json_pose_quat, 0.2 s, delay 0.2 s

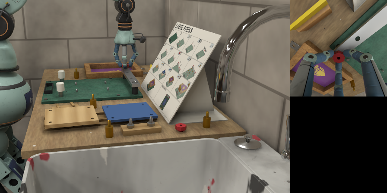R 463 46 77, 0 0 -100, -96 -28 0, 28, tips 0 -22 147, 19 11 146, -20 11 147. Base. Camera 239 -1384 391, 20 93 -30, 98 -21 1
{"arm": {"position": [0.463, 0.046, 0.077], "rotation": [0.000, -0.801, 0.599, 0.001], "gripper": 0.028, "thumb": [0.000, -0.022, 0.147], "index": [0.019, 0.011, 0.146], "middle": [-0.020, 0.011, 0.147]}, "base": [0.000, 0.000, 0.000]}

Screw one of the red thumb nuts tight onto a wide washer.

{"arm": {"rotation": [0.000, -0.934, 0.357, 0.001], "gripper": 0.042, "thumb": [0.000, -0.029, 0.146], "index": [0.024, 0.014, 0.146], "middle": [-0.026, 0.015, 0.146]}}
